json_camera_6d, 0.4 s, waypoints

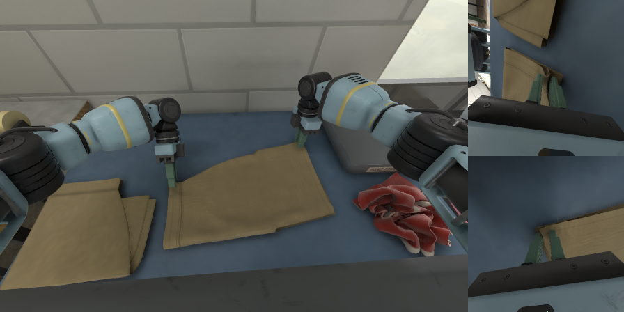R 237 -50 687, 2 73 69, 13 68 -72, 15. L -184 78 571, 5 98 21, -12 -20 97, 15. Base. Head -4 52. Camera 1331, 0 -62 -79
{"right": {"position": [0.237, -0.050, 0.687], "rotation": [0.991, -0.106, 0.083, 0.133, 0.680, -0.721], "gripper": 0.015}, "left": {"position": [-0.184, 0.078, 0.571], "rotation": [-0.991, 0.077, -0.110, -0.124, -0.202, 0.972], "gripper": 0.015}, "base": [0.000, 0.000, 0.000], "head": [-0.067, 0.905]}

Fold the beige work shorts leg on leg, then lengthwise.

{"right": {"position": [0.234, -0.076, 0.706], "rotation": [0.991, -0.110, 0.075, 0.133, 0.774, -0.619], "gripper": 0.018}, "left": {"position": [-0.188, 0.057, 0.585], "rotation": [-0.990, 0.102, -0.097, -0.139, -0.619, 0.773], "gripper": 0.018}, "base": [0.000, 0.000, 0.000], "head": [-0.069, 0.902]}
